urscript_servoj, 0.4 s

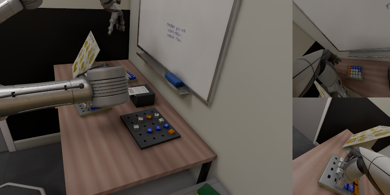R joints 90 48 -99 120 73 -27 19, 543 24 797, 1 3 -100, 17 98 3, 6, tips 17 35 122, 18 66 124, 7 48 71, -10 45 64. L joints 116 41 -96 47 -91 81 -122, 799 162 1113, 0 0 -100, -87 -50 0, 104, tips 9 10 133, 25 -112 135, 6 -113 135, -11 -113 131. Torso joints 570. Base. Camera 214 -817 1379, 56 65 -51, 79 -61 8
servoj([1.5774, 0.8412, -1.7222, 2.0989, 1.2688, -0.4795, 0.3337]) # right
rq_move(241) # right
set_thumb([0.017, 0.035, 0.122]) # right
set_index([0.018, 0.066, 0.124]) # right
set_middle([0.007, 0.048, 0.071]) # right
set_ring([-0.010, 0.045, 0.064]) # right
servoj([2.0202, 0.7160, -1.6724, 0.8229, -1.5907, 1.4197, -2.1344]) # left
rq_move(0) # left
set_thumb([0.009, 0.010, 0.133]) # left
set_index([0.025, -0.112, 0.135]) # left
set_middle([0.006, -0.113, 0.135]) # left
set_ring([-0.011, -0.113, 0.131]) # left
set_torso([0.570])
set_base([0.000, 0.000, 0.0000])

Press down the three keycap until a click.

servoj([1.5878, 0.8465, -1.7197, 2.1036, 1.2846, -0.4817, 0.3280]) # right
rq_move(223) # right
set_thumb([0.016, 0.029, 0.122]) # right
set_index([0.017, 0.071, 0.124]) # right
set_middle([0.007, 0.047, 0.077]) # right
set_ring([-0.010, 0.044, 0.069]) # right
set_base([0.000, 0.000, -0.0002])
